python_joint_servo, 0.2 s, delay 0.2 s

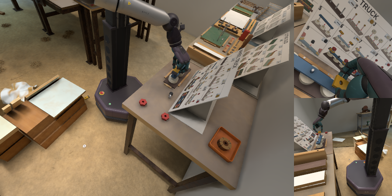R joints 68 111 63 115 -152 51 55, 481 25 927, 0 0 -100, 97 26 0, 25, tips 15 26 124, 24 66 125, 7 66 125, -10 42 56, -22 42 51. Torso joints 926. Base. Camera 790 -553 1412, -39 49 -78, 62 77 17
arm.servo_j([1.182, 1.943, 1.104, 2.007, -2.648, 0.897, 0.955])
arm.gripper.move(0.025)
arm.move_thumb(0.015, 0.026, 0.124)
arm.move_index(0.024, 0.066, 0.125)
arm.move_middle(0.007, 0.066, 0.125)
arm.move_ring(-0.010, 0.042, 0.056)
arm.move_little(-0.022, 0.042, 0.051)
torso.move(0.926)
base.move(0.000, 0.000, 0.000)

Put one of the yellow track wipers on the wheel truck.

arm.servo_j([1.179, 1.966, 1.073, 1.974, -2.688, 0.869, 0.968])
arm.gripper.move(0.010)
arm.move_thumb(0.017, 0.045, 0.118)
arm.move_index(0.023, 0.055, 0.122)
arm.move_middle(0.006, 0.057, 0.122)
arm.move_ring(-0.011, 0.043, 0.056)
arm.move_little(-0.021, 0.041, 0.051)
torso.move(0.927)
